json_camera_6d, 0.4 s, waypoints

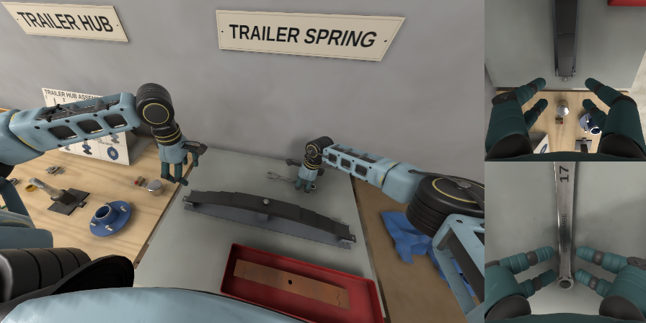R 258 98 708, 0 65 76, 37 -71 60, 26, tips 19 -21 109, 19 21 109, -19 21 109, -19 -20 109. L -175 30 495, 0 65 76, -23 74 -63, 56, tips 19 36 131, 19 -36 131, -19 -36 131, -19 36 131. Base. Camera 606, 0 -65 -76
{"right": {"position": [0.258, 0.098, 0.708], "rotation": [-0.929, -0.282, 0.239, 0.370, -0.706, 0.604], "gripper": 0.026, "thumb": [0.019, -0.021, 0.109], "index": [0.019, 0.021, 0.109], "middle": [-0.019, 0.021, 0.109], "ring": [-0.019, -0.020, 0.109]}, "left": {"position": [-0.175, 0.030, 0.495], "rotation": [0.972, 0.176, -0.154, -0.234, 0.739, -0.632], "gripper": 0.056, "thumb": [0.019, 0.036, 0.131], "index": [0.019, -0.036, 0.131], "middle": [-0.019, -0.036, 0.131], "ring": [-0.019, 0.036, 0.131]}, "base": [0.000, 0.000, 0.000]}

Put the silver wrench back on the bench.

{"right": {"position": [0.275, 0.062, 0.631], "rotation": [-0.929, -0.282, 0.240, 0.370, -0.706, 0.604], "gripper": 0.036, "thumb": [0.019, -0.026, 0.110], "index": [0.019, 0.026, 0.110], "middle": [-0.019, 0.026, 0.110], "ring": [-0.019, -0.026, 0.111]}, "left": {"position": [-0.175, 0.030, 0.495], "rotation": [0.972, 0.177, -0.153, -0.234, 0.739, -0.631], "gripper": 0.057, "thumb": [0.019, 0.037, 0.131], "index": [0.019, -0.036, 0.131], "middle": [-0.019, -0.036, 0.131], "ring": [-0.019, 0.036, 0.131]}, "base": [0.000, 0.000, 0.000]}
